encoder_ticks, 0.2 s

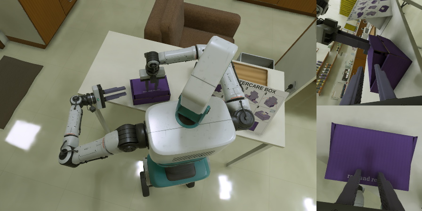R joints 106 -2 -102 86 -72 79 -96, 396 81 126, 0 0 -100, 1 -100 0, 39. L joints -5 61 -4 96 -37 70 -155, 405 242 121, 20 -97 -15, -48 3 -87, 26. Torso joints 390. Base. Camera -212 207 1165, 42 -12 -90, -18 -98 5
3258,2027,884,3024,1226,2944,953,39,1987,2739,2004,3139,1626,2849,281,26,390,0,0,2048

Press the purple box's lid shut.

3244,2019,852,3033,1215,2908,969,39,1998,2793,1967,3158,1651,2808,452,39,389,0,0,2048
